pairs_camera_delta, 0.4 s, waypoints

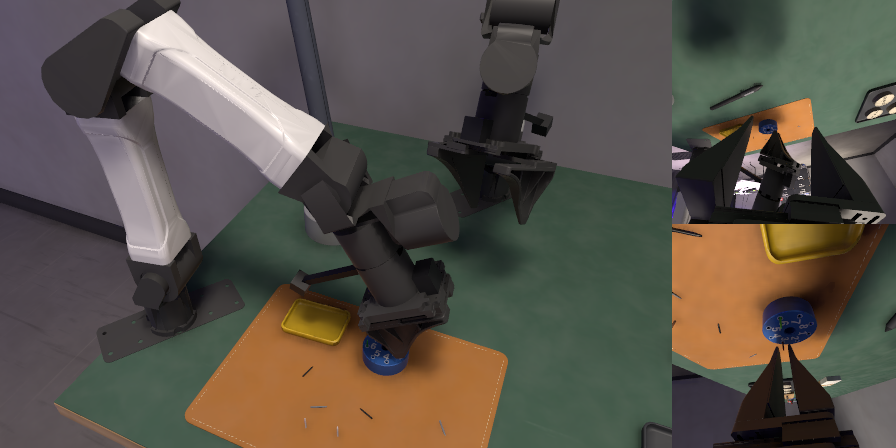R 77 152 650, 48 77 43, 29 -60 75, 12. L 217 -22 702, -15 96 26, 61 29 -74, 75. Camera 567, -2 -78 -62

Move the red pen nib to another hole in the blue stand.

R: position x=+1 y=+3 z=+0 rotation rx=+0.1 ry=+0.1 rz=+0.1 | L: position x=+0 y=+0 z=+0
